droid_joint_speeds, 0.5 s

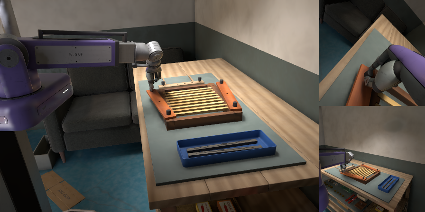R joints -38 81 50 37 -69 -78, 420 426 80, 0 0 -100, -27 96 0, 1, tips 15 34 122, 16 64 123, 6 37 87, -9 32 78, -18 32 70. Torso joints 686. Base. Camera 663 -749 521, -16 90 -41, 99 14 -7

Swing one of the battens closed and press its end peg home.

[0.00, 0.00, 0.000, 0.00, 0.00, 0.00, 1.00, 0.006, 0.040, -0.017, 0.007, -0.043, -0.014, 0.002, -0.008, -0.014, -0.001, -0.004, -0.012, 0.005, -0.002, -0.017, 0.000, 0.000, 0.000, 0.000]
